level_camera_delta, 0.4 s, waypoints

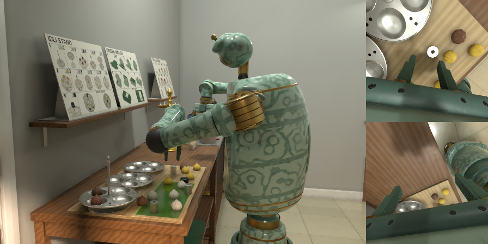R 113 254 1678, -9 98 -15, 89 1 -46, 110. L -47 356 1391, -6 98 20, 97 0 25, 44. Base. Camera 448, 0 14 99, 100 -1 0

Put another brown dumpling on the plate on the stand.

R500500500500500500500 L555512570505504500503 B500500500
